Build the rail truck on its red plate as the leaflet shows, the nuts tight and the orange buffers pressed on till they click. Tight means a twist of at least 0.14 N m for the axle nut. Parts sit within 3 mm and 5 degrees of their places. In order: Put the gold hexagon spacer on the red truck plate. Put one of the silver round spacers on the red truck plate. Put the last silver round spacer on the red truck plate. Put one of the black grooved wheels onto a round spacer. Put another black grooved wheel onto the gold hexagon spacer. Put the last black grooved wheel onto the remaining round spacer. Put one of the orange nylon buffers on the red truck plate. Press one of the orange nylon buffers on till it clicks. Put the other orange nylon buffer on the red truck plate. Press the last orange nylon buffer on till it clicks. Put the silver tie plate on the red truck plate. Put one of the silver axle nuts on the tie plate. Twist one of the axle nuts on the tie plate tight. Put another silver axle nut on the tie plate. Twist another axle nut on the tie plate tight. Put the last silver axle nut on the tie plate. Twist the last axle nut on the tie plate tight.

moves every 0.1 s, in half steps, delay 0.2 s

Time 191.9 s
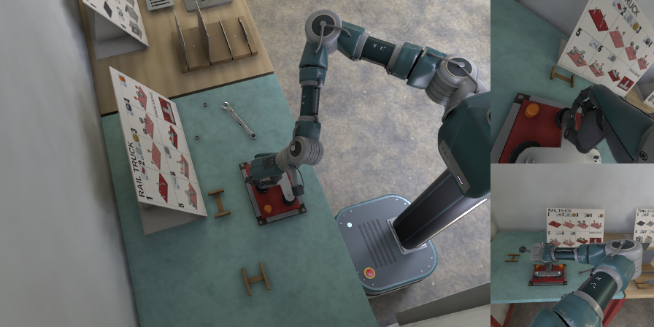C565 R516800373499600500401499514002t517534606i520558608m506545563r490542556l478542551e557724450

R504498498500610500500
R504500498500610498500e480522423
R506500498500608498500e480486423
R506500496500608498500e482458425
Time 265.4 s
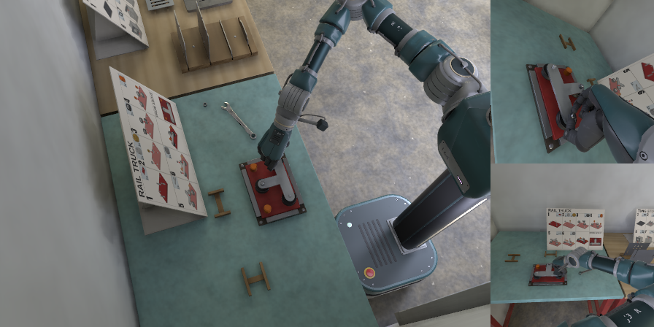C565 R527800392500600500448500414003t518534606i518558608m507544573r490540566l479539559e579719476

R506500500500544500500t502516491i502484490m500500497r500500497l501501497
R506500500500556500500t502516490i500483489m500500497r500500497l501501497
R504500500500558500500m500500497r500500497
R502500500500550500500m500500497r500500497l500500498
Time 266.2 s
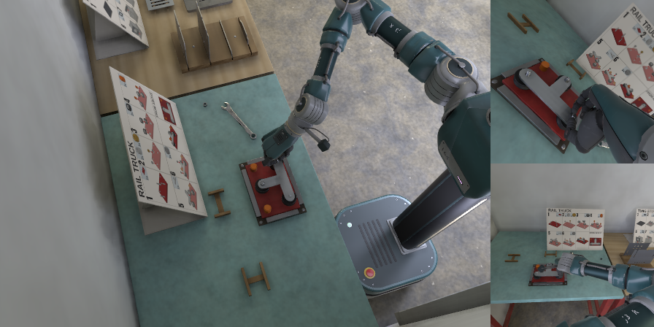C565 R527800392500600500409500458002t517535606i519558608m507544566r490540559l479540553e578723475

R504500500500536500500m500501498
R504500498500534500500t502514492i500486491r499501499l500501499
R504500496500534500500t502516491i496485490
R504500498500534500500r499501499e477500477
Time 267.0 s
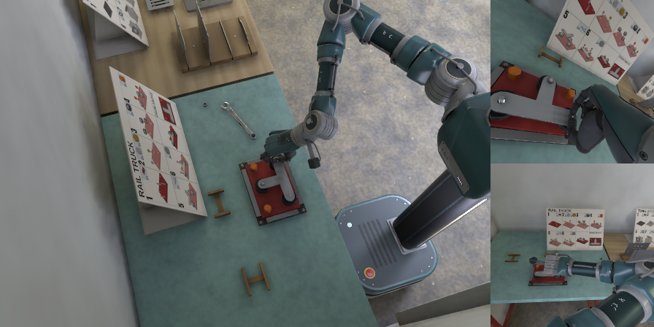C565 R527800392499600500400499505002t517534606i518558608m507545563r490543556l478542551e571725469

R504500498500534500500
R504500498500526500500
R504500498500516500500
R504500498500512500500
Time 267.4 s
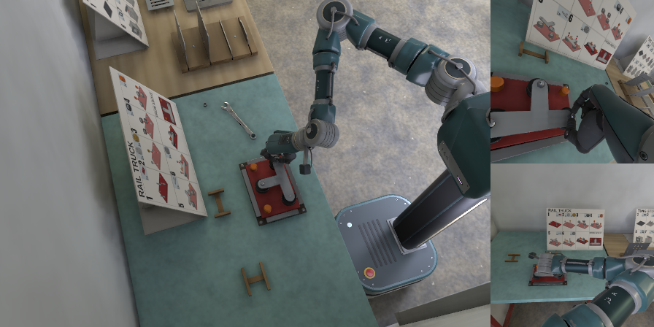C565 R528800392500600500405500532003t517534606i518558608m507545563r490543556l478542551e566727463

R504500498500512500500
R504500498500512500500
R504500498502512500500
hold
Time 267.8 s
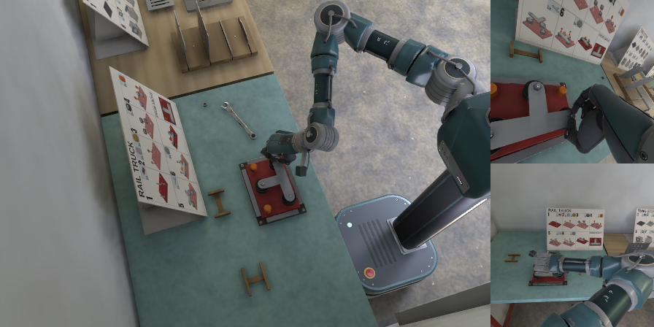C565 R528800392500600500408500540003t517534606i518558608m507545563r490543556l478542551e564728461

hold
hold
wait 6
R502500498500510500500
R504500498498518500500
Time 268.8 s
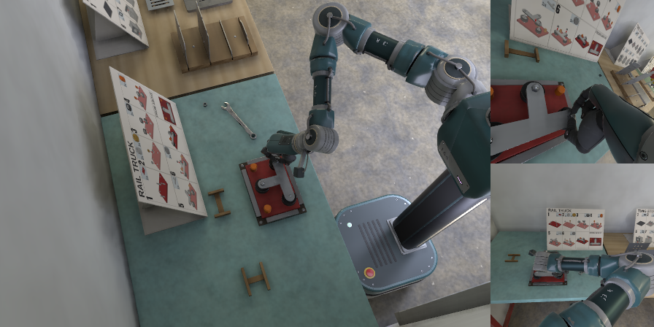C565 R528800392500600501409500542003t517534606i518559608m507545563r490543556l478542551e564728460

R504500498500522500500e489500487
R502500498500520500500
R502500496500512500500
hold
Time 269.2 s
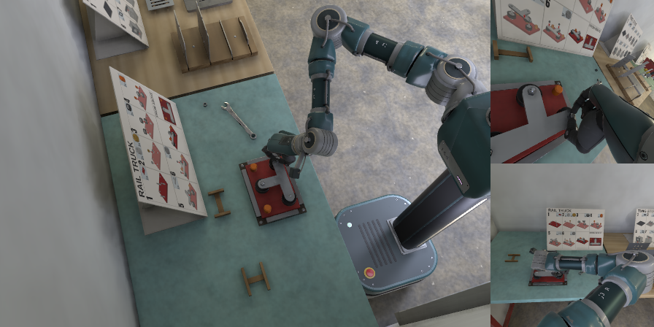C565 R528800393500600500416500554003t517534606i518558608m507545563r490543556l478542551e562728457

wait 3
Rt503509495i502491495
R502496496t501500500i500499500
R502488496500488502500t500499500i500501500
R502478496500476502500t500498500i500502500
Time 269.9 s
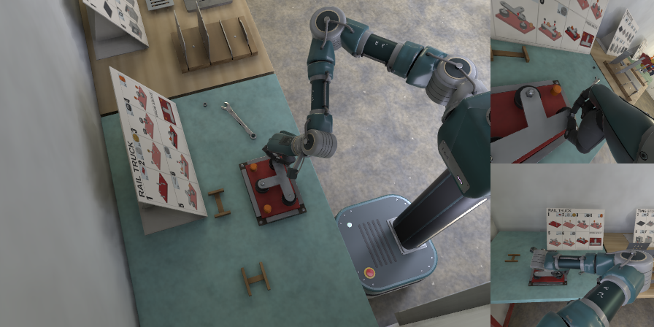C565 R528800393500600500417500556003t517534606i518558608m507545563r490543556l478542551e561728457

R502478498502482500500t500497500i500502499
R500486498500492500500t500496501i499505500m500500502r500499501l500499501
R500494498500498500500t500497500i499504500m500499506r500499502
R500496498m500498507r500498506l500499504
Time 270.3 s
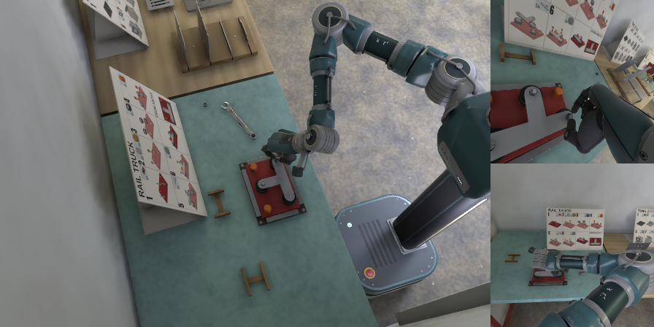C565 R528797392500600500411500546006t517532606i518561608m507545563r490543556l478542551e563727459

Rt501500500m500499507r500499504l500499504
Rm500500506r500499507l501499506
Rr500499505
Rr500499504l501499504
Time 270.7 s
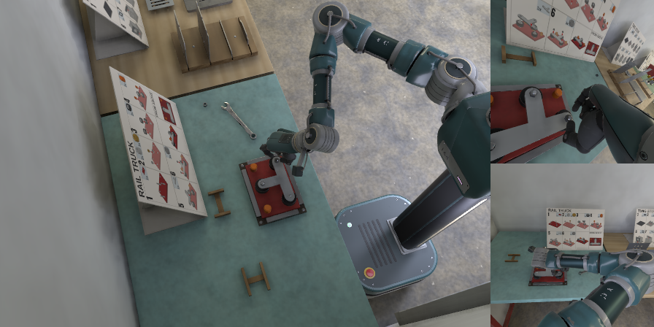C565 R527796392500600500411500546009t517530606i517564608m507543571r490541561l478540555e563726459

R502500500500498500500l500500502
R502500498500486500500r500500501l500500501
R504500498500474500500
R502498498500466502500
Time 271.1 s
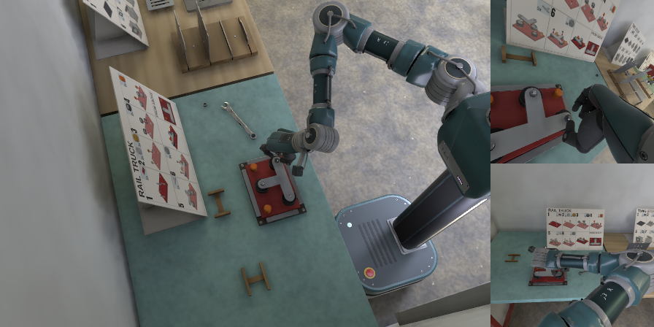C565 R527796392500600500410500544009t518530606i517565608m507543574r490540566l479539559e564726460

R502498498500466502500e521490525
R502498498500466500500
R502500498500466500500
R502500498500466500500
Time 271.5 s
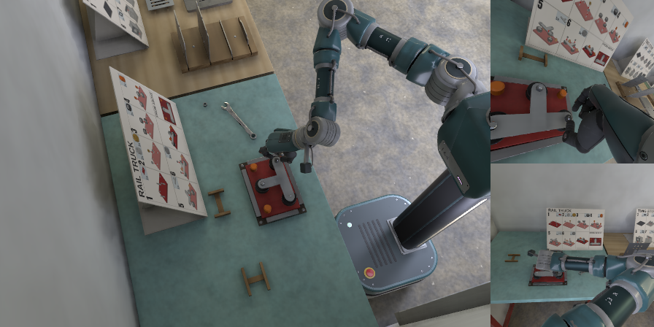C565 R527796392500600500402499522009t518530606i517565608m507543574r490540566l479539559e568725465

R502500498500468500500
R502498498500480500500
hold
hold
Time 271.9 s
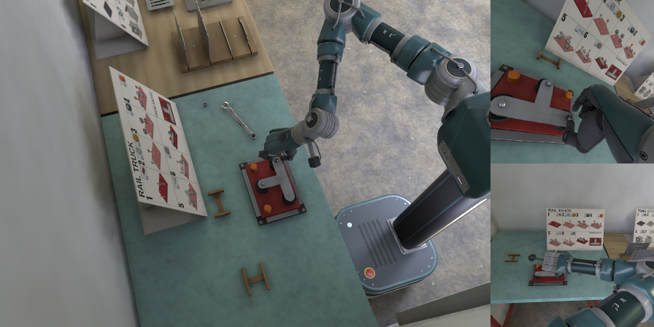C565 R527797392500600500400500498009t518530606i517565608m507543574r490540566l479539559e572724470

hold
R502502500
R502506500
R502508500
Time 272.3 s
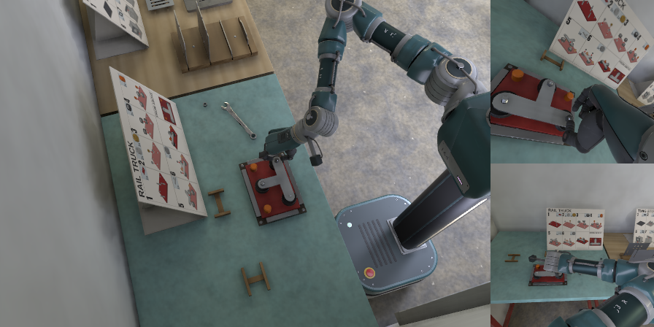C565 R527797392500600500400500497009t518530606i517565608m507543574r490540566l479539559e572724470

R502508498
R502506498
R502508498
R504506500
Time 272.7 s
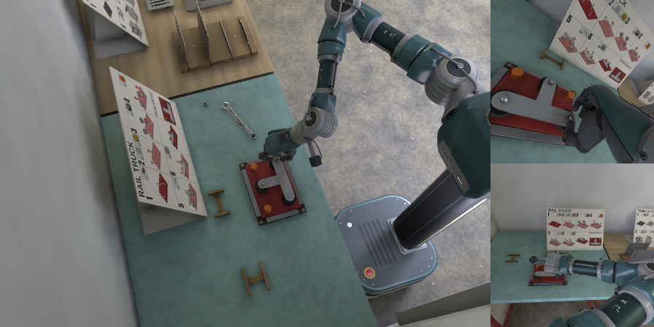C565 R527798392500600500400500497009t518530606i517565608m507543574r490540566l479539559e572725469

hold
hold
R502498498
hold
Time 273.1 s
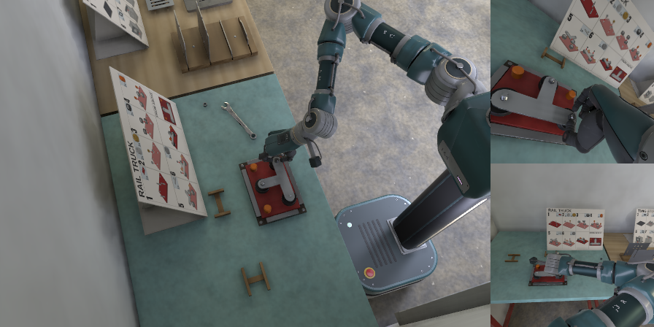C565 R527799392500600500400500497009t518530606i517565608m507543574r490540566l479539559e572725469

R502500498t500505500i501494500
R502504498
R504506500498502500500i501494500
Rt500498500i501494500
R502500500500502500500t500500499i500497498
Rt501508495i502490494m500500498r500500498l500500498
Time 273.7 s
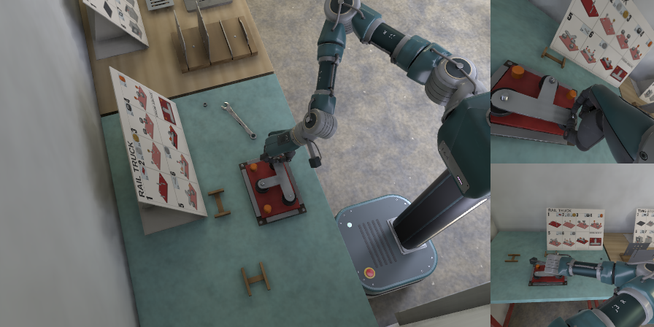C565 R527800392500600499400500498003t518533607i519559609m507543574r490540566l479539559e572726470

R504500498500508500500t502516491i503486490m500500497r500500497l501500497
R506498498500520502500t502517490i503484489m500500497
R504498498500528500500t502519490i503482489m500500497r500500497l501501497e481498481
R504500500500530500500m500500497r500500497
